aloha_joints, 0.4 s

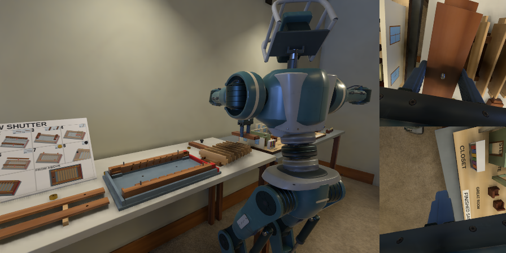R joints 74 88 -76 126 -91 89 -71, 329 -373 158, 0 0 -100, 95 31 0, 0. L joints 88 -10 -100 63 -87 80 89, 463 -117 104, 0 0 -100, -30 95 0, 54. Torso joints 420. Base. Camera -531 620 388, 93 -32 -19, -32 -95 0
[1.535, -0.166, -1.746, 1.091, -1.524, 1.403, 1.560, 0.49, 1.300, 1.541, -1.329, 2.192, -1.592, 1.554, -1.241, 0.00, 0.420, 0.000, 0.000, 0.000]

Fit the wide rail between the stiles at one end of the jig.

[1.536, -0.163, -1.745, 1.095, -1.525, 1.403, 1.560, 0.41, 1.300, 1.539, -1.329, 2.194, -1.593, 1.556, -1.238, 0.00, 0.420, 0.011, 0.015, 0.111]
